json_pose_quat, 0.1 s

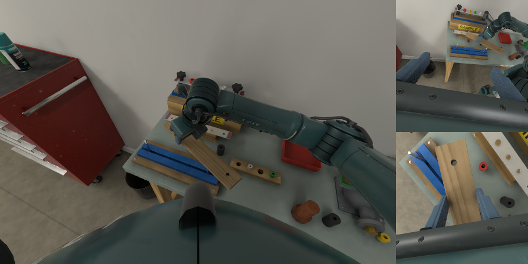R 446 39 152, 28 24 -93, 66 -75 0, 49. L 165 390 468, 70 -47 -54, -53 -85 5, 110. Base. Head 0 49. Camera 107 0 557, 66 0 -75, 0 -100 0
{"right": {"position": [0.446, 0.039, 0.152], "rotation": [0.063, -0.920, -0.344, -0.174], "gripper": 0.049}, "left": {"position": [0.165, 0.390, 0.468], "rotation": [0.152, 0.848, -0.232, 0.452], "gripper": 0.110}, "base": [0.000, 0.000, 0.000], "head": [0.001, 0.852]}

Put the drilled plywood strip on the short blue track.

{"right": {"position": [0.436, 0.086, 0.153], "rotation": [0.079, -0.888, -0.423, -0.164], "gripper": 0.040}, "left": {"position": [0.165, 0.391, 0.468]}, "head": [0.003, 0.850]}
